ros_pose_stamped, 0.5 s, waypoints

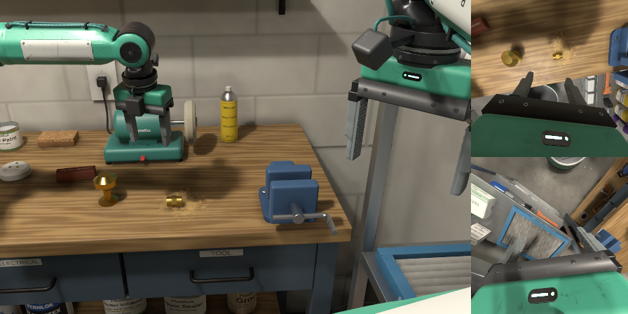R 573 -305 361, 0 0 -100, 0 100 0, 110. L 656 262 192, 11 6 -99, 39 -92 -1, 66. Camera 120 -451 597, 67 58 -46, 66 -75 0
right_pose: {position: {x: 0.5730, y: -0.3052, z: 0.3608}, orientation: {x: -0.001, y: -1.000, z: 0.000, w: 0.001}}
right_gripper: {position: 0.1100}
left_pose: {position: {x: 0.6556, y: 0.2616, z: 0.1922}, orientation: {x: -0.978, y: -0.200, z: -0.060, w: 0.016}}
left_gripper: {position: 0.0660}

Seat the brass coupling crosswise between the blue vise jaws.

right_pose: {position: {x: 0.5733, y: -0.3055, z: 0.3610}, orientation: {x: -0.001, y: -1.000, z: 0.000, w: 0.000}}
left_pose: {position: {x: 0.6981, y: 0.2427, z: 0.0896}, orientation: {x: -0.926, y: -0.358, z: -0.112, w: 0.046}}
